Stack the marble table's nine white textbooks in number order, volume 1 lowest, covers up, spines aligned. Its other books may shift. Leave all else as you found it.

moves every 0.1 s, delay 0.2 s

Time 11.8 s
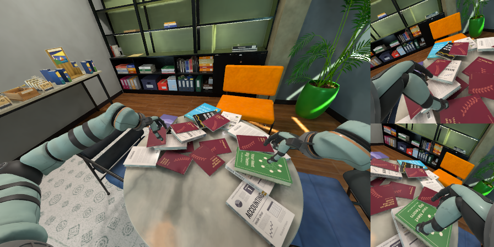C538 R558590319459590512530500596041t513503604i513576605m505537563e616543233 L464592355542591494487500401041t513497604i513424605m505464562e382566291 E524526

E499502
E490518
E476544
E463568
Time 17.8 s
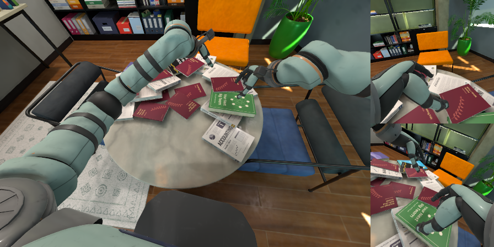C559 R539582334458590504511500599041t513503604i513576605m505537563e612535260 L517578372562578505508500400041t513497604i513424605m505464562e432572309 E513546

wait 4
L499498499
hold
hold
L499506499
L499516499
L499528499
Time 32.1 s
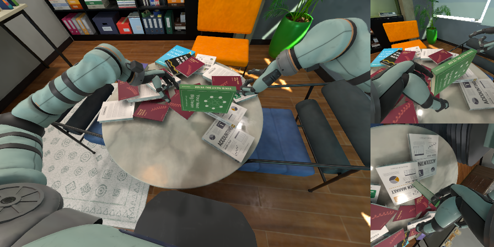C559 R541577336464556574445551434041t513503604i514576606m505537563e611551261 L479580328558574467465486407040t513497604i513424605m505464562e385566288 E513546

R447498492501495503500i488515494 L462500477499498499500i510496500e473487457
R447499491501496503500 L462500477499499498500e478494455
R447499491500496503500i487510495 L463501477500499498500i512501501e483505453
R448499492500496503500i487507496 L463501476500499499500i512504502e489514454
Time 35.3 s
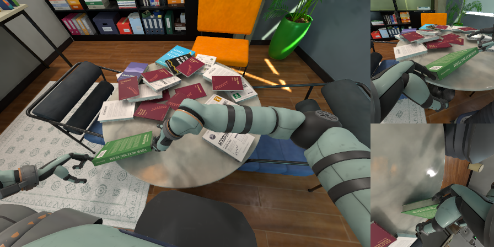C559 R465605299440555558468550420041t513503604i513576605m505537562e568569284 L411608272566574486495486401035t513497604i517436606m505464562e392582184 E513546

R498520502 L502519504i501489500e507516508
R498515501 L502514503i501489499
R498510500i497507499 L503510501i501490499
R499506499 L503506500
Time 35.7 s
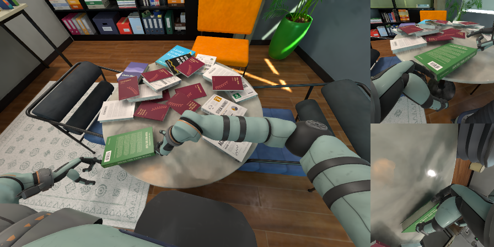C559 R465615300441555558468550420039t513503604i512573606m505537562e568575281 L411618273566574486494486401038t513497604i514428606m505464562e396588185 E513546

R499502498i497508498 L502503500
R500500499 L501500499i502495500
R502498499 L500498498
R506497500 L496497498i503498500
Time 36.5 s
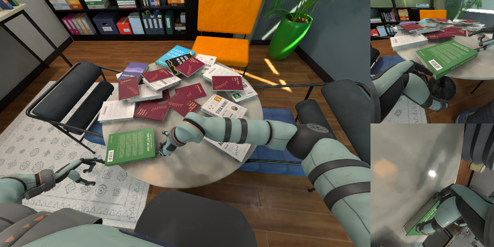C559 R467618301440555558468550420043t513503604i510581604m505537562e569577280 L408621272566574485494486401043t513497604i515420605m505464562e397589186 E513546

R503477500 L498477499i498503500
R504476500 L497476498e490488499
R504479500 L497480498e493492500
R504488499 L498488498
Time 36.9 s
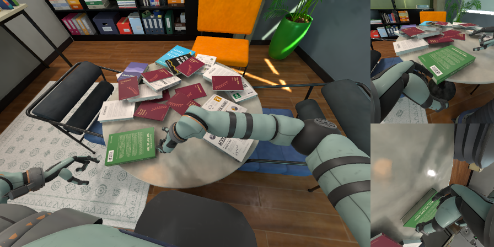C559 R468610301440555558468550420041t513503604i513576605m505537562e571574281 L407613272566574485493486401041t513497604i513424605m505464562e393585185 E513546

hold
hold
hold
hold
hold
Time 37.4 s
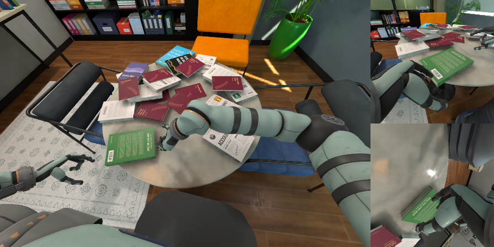C559 R469606301440555558468550420041t513503604i513576605m505537562e572571282 L406609272566574485493486401041t513497604i513424605m505464562e391582185 E513546

R501499500 L502499499
R502499500
hold
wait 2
B497501495
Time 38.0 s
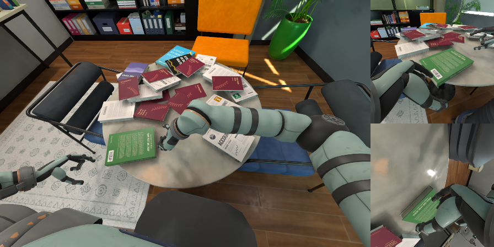C559 R470606301440555558468550420041t513503604i513576605m505537562e572571282 L407609272566574485493486401041t513497604i513424605m505464562e391582185 E513546

B488502483
B476504467
B465506453
B457508442
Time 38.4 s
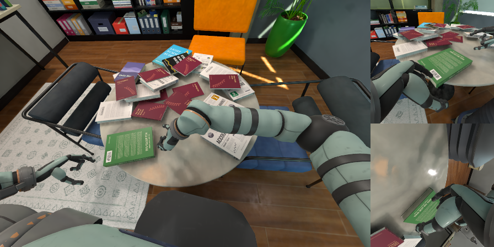C559 R469606301440555558468549419041t513503604i513576605m505537562e571570283 L406609271566574485493486401041t513497604i513424605m505464562e392582183 E513546

B453510436
B452511434
B454510436
B459508443
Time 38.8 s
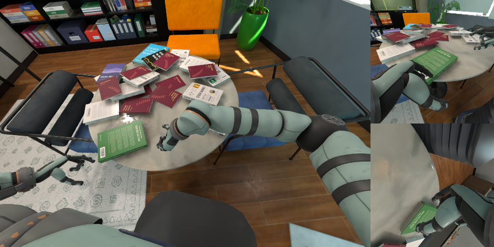C559 R469606301440555558468550420041t513503604i513576605m505537562e571571288 L406609272566574486493486401041t513497604i513424605m505464562e393582185 E513546

B467506454
B477504468
R501499501 B489502485
hold
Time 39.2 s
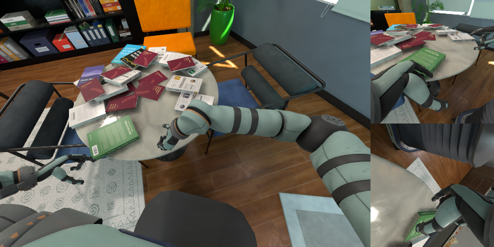C558 R470606302440555559468550420041t513503604i513576605m505537562e572571286 L407609273566574485493486401041t513497604i513424605m505464562e392583186 E513546

hold
hold
hold
hold
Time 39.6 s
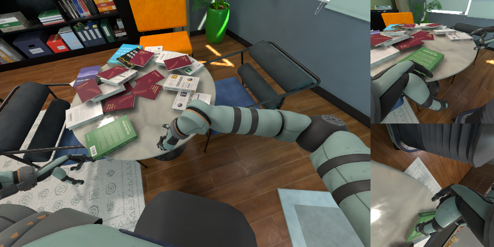C559 R470606301440555558468550420041t513503604i513576605m505537562e572571281 L407609272566574485493486401041t513497604i513424605m505464562e391582184 E513546

hold
hold
hold
hold
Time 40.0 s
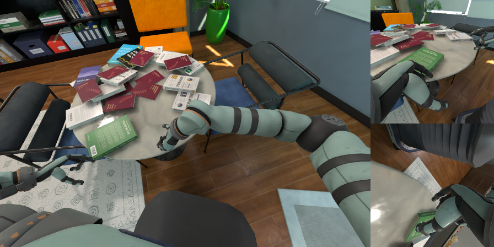C559 R470606302440555558468550420041t513503604i513576605m505537562e572571282 L407609272566574485493486401041t513497604i513424605m505464562e392582185 E513546

R506499503500501501500 L505498505500501500500
R513499509499503501500 L510499512500502500500
R521501517497506502500 L517499522500504500500
R529502523496508504500 L524499530500506500500e483515534
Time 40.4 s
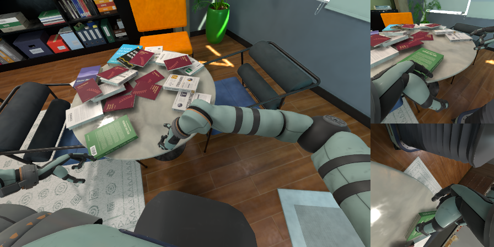C559 R471606303441555559466549420041t513503604i513576605m505537562e573571282 L408609274566573484492486401041t513497604i513424605m505464562e391583186 E513546

R534502528497509504500 L528500536501506500500
R537502530496510504500 L529500539501506500500
R537502530496510505500 L530499539500507500500
R537502530496510505500 L530499539500507501500e489513557
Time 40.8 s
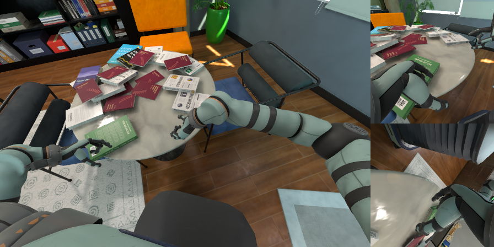C559 R484607314445555563454543422041t513503604i513576605m505537562e582573278 L419610288565573479484486402041t513497604i513424605m505464562e383588200 E513546

R538502531496510504500 L530499540501506501500
R538502531496510504500 L531499540501506500500
R537502530496510504500 L531499540501507500500e503508558
R537502530496510504500 L530500540501507500500e510508558
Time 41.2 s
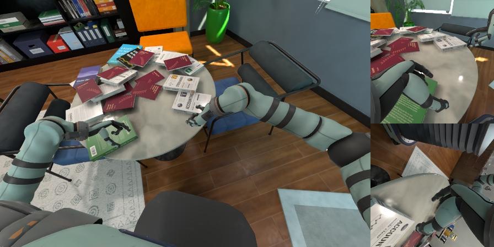C559 R501609328451556567440534428041t513503604i513576605m505537562e591575272 L432610306561574471473486405041t513497604i513424605m505464562e378593224 E513546

R538502531496510504500 L530500540501507500500e514507556
R537502530496510504500 L531499539501506500500e518505554
R534502527497510504500 L531499539500506500500e523503553
R530501524497509504500 L531499540501507500500e527501551
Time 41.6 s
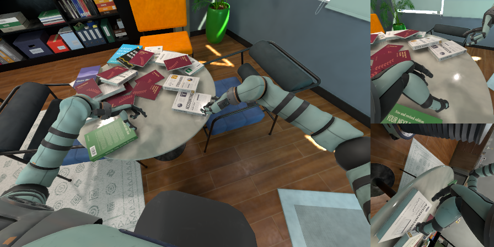C559 R518611342458558569428524435041t513503604i513576605m505537562e594575269 L445611324558574465462486408041t513497604i513424605m505464562e381596250 E513546

R523500518498506503500 L531500540501507500500e531500549
R515499511499504501500 L530500539501507500500e534498546
R508498505 L529499536501506500500e535496542
R502498500500501500500 L527499532501505500500
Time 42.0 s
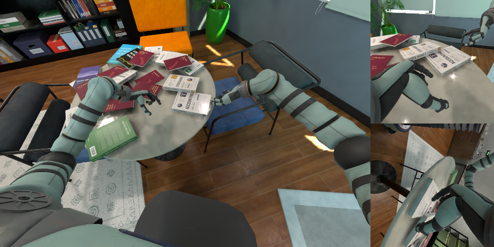C559 R530612352462559571420518443041t513503604i513576605m505537562e594575269 L458612341554574458453485413041t513497604i513424605m505464562e392596272 E513546

L520499524501504500500
L513498515501503500500
L507499506
hold
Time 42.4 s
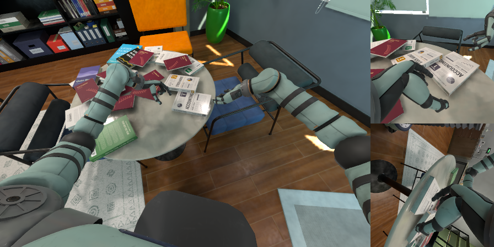C559 R531612353463559572419518444041t513503604i513576605m505537562e593575269 L468612354550574455446486417041t513497604i513424605m505464562e405593287 E513546

hold
hold
R500503499 L501503499
R499509499 L502509499
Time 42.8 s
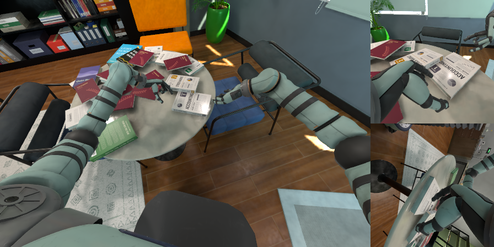C559 R531612353464559572419518444041t513503604i513576605m505537562e594575269 L469612355550574455445486417041t513497604i513424605m505464562e407592289 E513546

R500515498 L501514498
R500518498 L500518498
R500515499 L500516499
R500511499 L501511499
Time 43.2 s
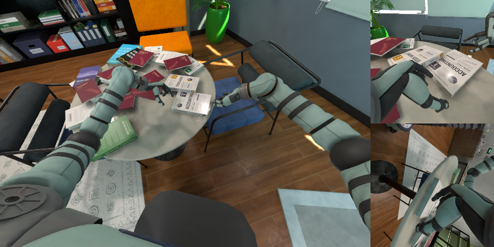C559 R531617353464559572419518444041t513503604i513576605m505537562e592577269 L469617355550574455445486417041t513497604i513424605m505464562e408594288 E513546

R500507498 L500507499500500500500
R499503498 L500503499
R497500500 L504500498
R494499501 L507499497
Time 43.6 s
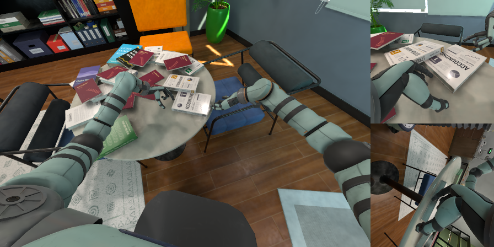C559 R531622353463559572419518444041t513503604i513576605m505537562e591579269 L469623355550574454445486417041t513497604i513424605m505464562e410596287 E513546

R494499500 L507498497
R494498499 L506498496
R495498497500499500500 L504498492500499500500
R495498494500497500500i499507500 L502499486500497499500
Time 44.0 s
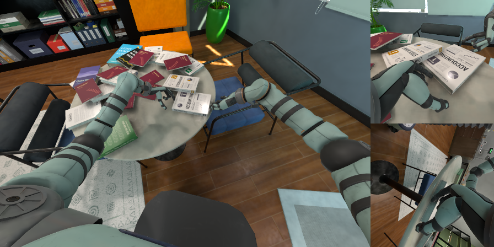C559 R529623353464560572419518444039t513503604i513572605m505537562e589580270 L471623355550574455446486417040t513497604i512425605m505464562e410596287 E513546

R494497490500495501500i498509500 L499498476500495499500
R492497486500493501500i498512500 L496497469500493500500i503498501e484513473
R487497486500491500500i498513499 L492497468499492499500
R482497489500490500500i497514499 L488498469499492499500i504497501
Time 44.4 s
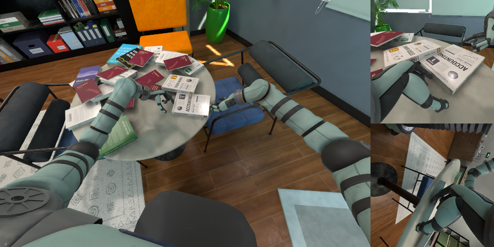C559 R527623350459560569422517439037t513503605i514569606m505537562e590580269 L470623348553574459452486413039t513497604i511426605m505464562e406599281 E513546

R477497493500490501500i497514498 L484498472500492499500
R473498495500490501500i496515498 L481498474500492499500i505496500
R471498496500491501500i496515497 L481498476499492499500e486504469
R471498496500491501500i496515497 L482499477499492499500i506495500
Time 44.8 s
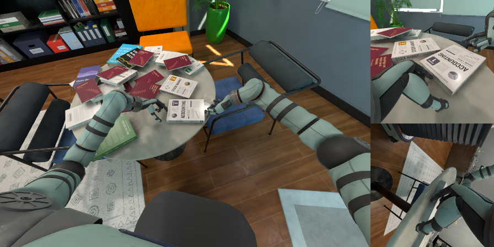C559 R520622347450560562432518429038t513503605i514571606m505537562e587579271 L463622336558574467465486407039t513497604i511427606m505464562e397603267 E513546

R472498495500492501500i496515497 L484499479500493499500i506495500
R475498495500493501500i496515497 L487499481500495499500i507495500
R478498496500494500500i496516496 L490499483500496499500i507495500
R480499497500494500500 L492499485500496499500i507495500
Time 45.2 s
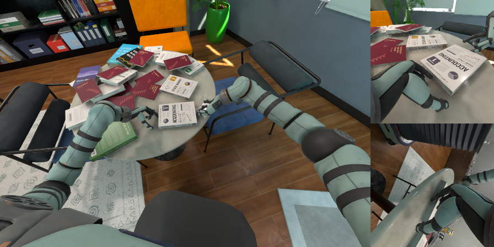C559 R509623345442560555442518420039t513503604i513573606m505537562e579578276 L454623327562574475478486403040t513497604i511426605m505464562e390604252 E513546

R481499496500495501500i496517496 L494499487500496499500
R482499496500496501500i496517496 L495499489500497499500
R485499497500497501500 L497499491500499499500i507495500
R489499497i496518496 L500499494500500499500
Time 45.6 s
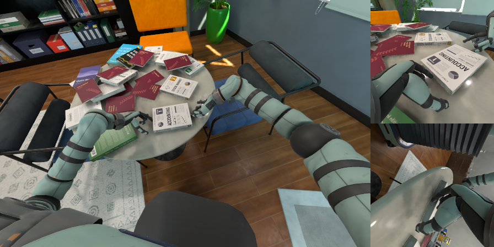C559 R502623345437560550450518415040t513503604i513573605m505537562e572576279 L449623322564574481486486402040t513497604i512425605m505464562e387603243 E513546

R494499498500500501500 L501499496
R498498499 L500499497i506495500
R502498499i497517496 L497498497e501501499
R505497499i497514497 L495496497i505495500
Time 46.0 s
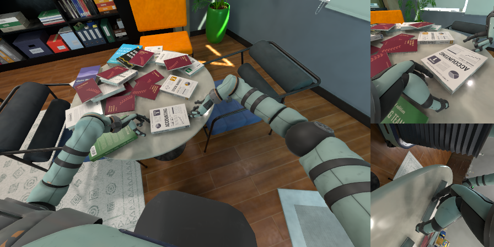C559 R500623345436560548452518414041t513503604i512576605m505537562e569576280 L446623320564574482489486402040t513497604i514425605m505464562e386603239 E513546

R504493499i498507498 L498493498
R502488499i499500500 L500489499i501499500
R502482499i502491503 L499482499i497502500
R503476499i503487503 L498476498i496504500
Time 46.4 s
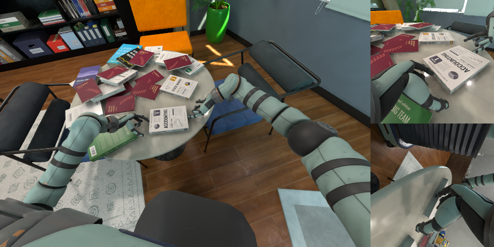C559 R501621345436559548452518414048t513503604i509591602m505537562e570575280 L445622320565574481488486402043t513497604i519420605m505464562e385602238 E513546

R504476499i503488503 L497476498i496504500
R505479499 L497479498i497503500
R504487499 L498487498
R502494499i500499500
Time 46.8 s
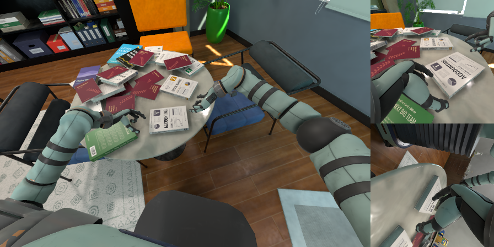C559 R503612345436560549451518415042t513503604i513578605m505537562e574572281 L443613319565574481487486402041t513497604i514424605m505464562e381597240 E513546

hold
hold
B501500501
B508496507
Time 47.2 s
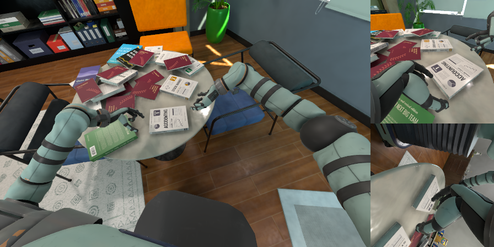C559 R503610345436559549451517414041t513503604i513576606m505537562e575570281 L443611319565574481487486402040t513497604i513424605m505464562e379596240 E513546

R500499499 B521489517
B534483528
B542480534
B543480534
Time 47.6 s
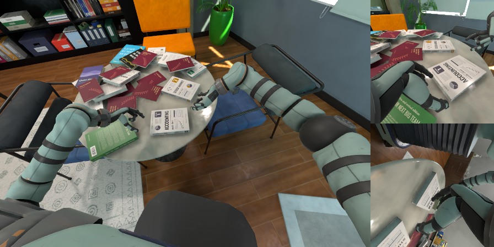C558 R504610346436559549451518415041t513503604i513576606m505537562e576571281 L444611320565574481487487402040t513497604i513424605m505464562e380596243 E513546

B537482529
B525488520
B511495509
hold
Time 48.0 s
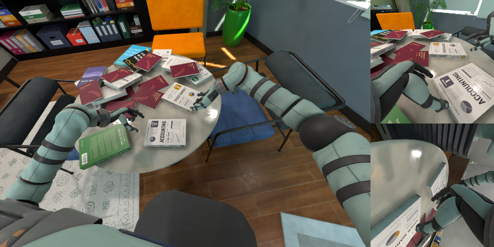C559 R502611344436559548451517414041t513503604i513576606m505537562e573570277 L442611318564574481487486402040t513497604i513424605m505464562e377595238 E513546

hold
hold
hold
L502499502
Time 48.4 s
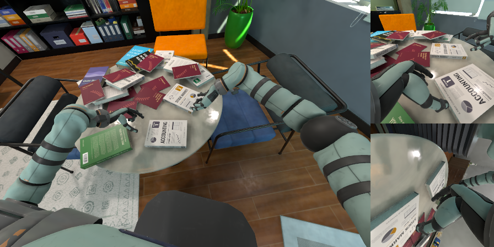C559 R503610345436559549451518415041t513503604i513576606m505537562e576570282 L443611319565574481487487402040t513497604i513424605m505464562e380596241 E513546

hold
hold
hold
hold
